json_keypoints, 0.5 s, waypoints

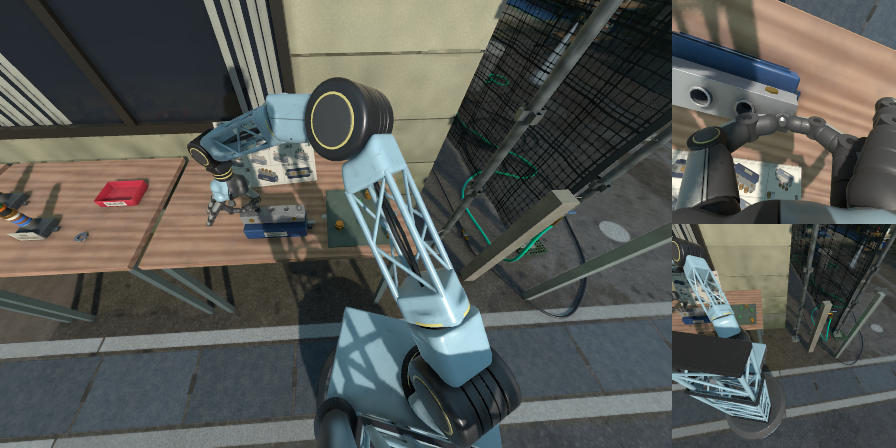R 448 691 954, -1 0 -100, -52 85 0, 9, tips 0 -19 158, 30 119 162, 0 13 161, -30 118 162. Base. Camera 10 221 1626, 56 13 -82, 23 -97 0
{"arm": {"points": [449.7, 690.8, 1073.6, 456.0, 678.1, 953.5, 440.9, 702.9, 953.6], "thumb": [0.0, -19.0, 157.9], "index": [30.3, 118.7, 162.0], "middle": [0.0, 13.3, 161.0], "ring": [-30.3, 118.3, 162.1]}, "base": [0.0, 0.0, 0.000]}

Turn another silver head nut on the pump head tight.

{"arm": {"points": [451.6, 690.8, 1073.8, 447.1, 681.4, 953.8, 454.6, 699.9, 953.8], "thumb": [0.0, 7.6, 138.8], "index": [30.3, 103.7, 172.3], "middle": [0.0, -27.0, 124.8], "ring": [-30.3, 103.0, 172.4]}}
